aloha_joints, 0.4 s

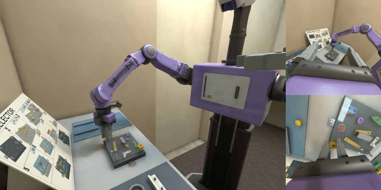R joints 125 21 15 73 -11 -68 9, 599 -312 47, -1 0 -100, -33 95 0, 23. L joints 151 84 54 126 -11 -37 140, 444 144 402, 39 -92 -9, -92 -39 -3, 94. Torso joints 714. Base. Camera 822 230 429, -61 -73 -31, -76 65 -2
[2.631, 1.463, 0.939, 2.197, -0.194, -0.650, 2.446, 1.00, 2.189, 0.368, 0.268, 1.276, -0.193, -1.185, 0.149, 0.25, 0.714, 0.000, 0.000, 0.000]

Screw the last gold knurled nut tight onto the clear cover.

[2.627, 1.457, 0.938, 2.193, -0.188, -0.648, 2.438, 1.00, 2.206, 0.215, 0.074, 1.259, 0.078, -1.127, 0.962, 0.00, 0.714, 0.000, 0.000, 0.000]
